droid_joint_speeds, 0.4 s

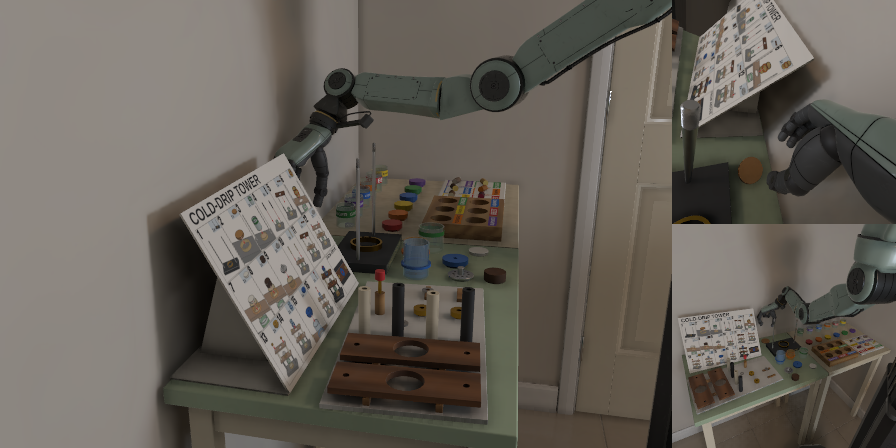R joints 48 47 45 34 -76 -67, 640 -445 139, 1 0 -100, 97 26 1, 54, tips 20 19 148, 31 93 150, 8 92 150, -14 48 80. Torso joints 724. Base. Camera 1053 879 529, -33 -89 -30, -94 35 -1

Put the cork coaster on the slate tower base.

[0.00, 0.00, -0.05, 0.01, 0.04, -0.03, 0.53, 0.000, 0.000, 0.000, 0.000, 0.000, 0.000, 0.000, 0.000, 0.000, 0.000, 0.000, 0.000, -0.091, 0.000, 0.000, 0.000]
